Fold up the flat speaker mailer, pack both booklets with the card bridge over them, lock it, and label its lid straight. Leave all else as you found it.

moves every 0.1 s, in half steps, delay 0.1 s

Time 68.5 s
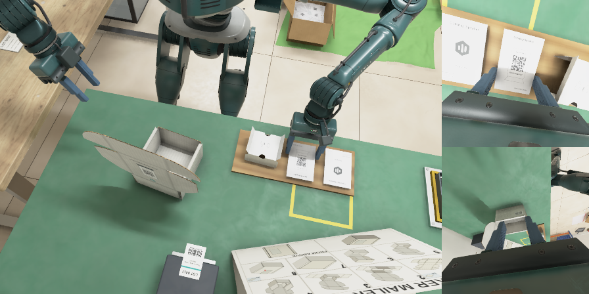C562 R428658370540590485535500594040e364605441 L565704353495597475402500520073e617632420

L498446499500502500500
L491404496500504500500
L456402491500506500500
L419432485500508500500
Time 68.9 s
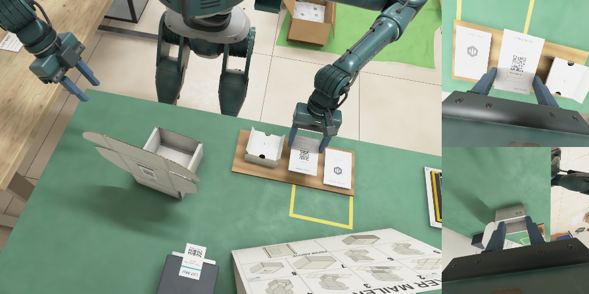C562 R428658370540590485535500594040e364605441 L564691353494597475402500522073e618630422

L388464480500508500500e460530405
L376486478500508500500e441526389
L372494477500506500500e426526387
L374498477500506500500
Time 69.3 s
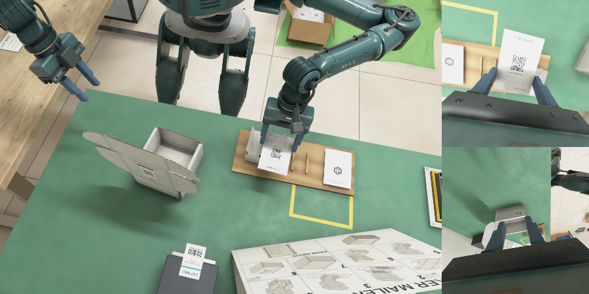C562 R428658370540590485535500594040e364605441 L540684349493597475404500528073e610635404

L373498479499506502500
L374496482499506502500
L374496493500506500500
L375498504500506500500
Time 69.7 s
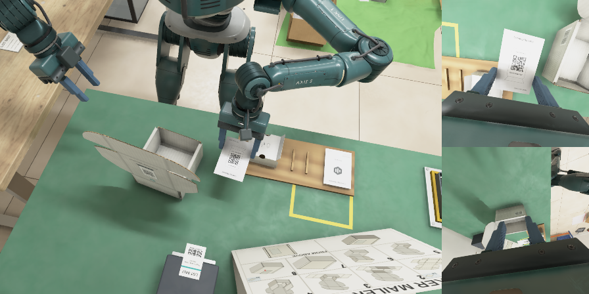C562 R428658370540590485535500594040e364605441 L513683344492597476405500532073e591641383

L374500519
L377500529e395502456
L376500535499502502500
L386498532
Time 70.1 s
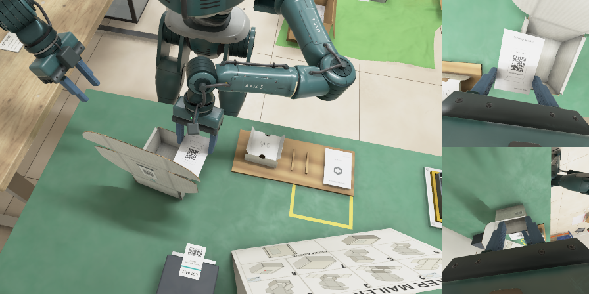C562 R428658370540590485535500594040e364605441 L487683348492597476406500534073e568643371

L426500521
L474500508
L500500500
hold
